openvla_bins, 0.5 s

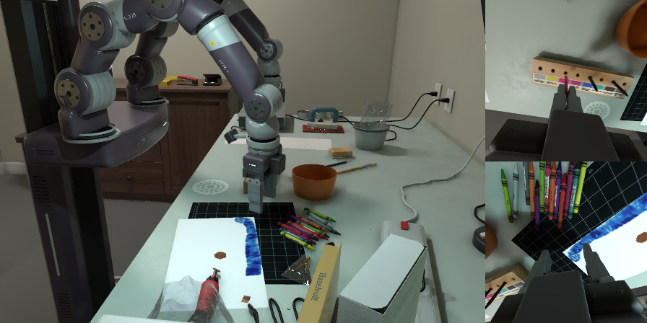R 45 84 873, 2 90 45, -48 40 -78, 58. L 78 -104 1175, 1 94 34, -13 34 -93, 7. Base. Camera 442, -1 -94 -34

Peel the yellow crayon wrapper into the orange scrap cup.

138 133 115 109 182 154 157 128 128 128 128 128 128 11 128 128 128
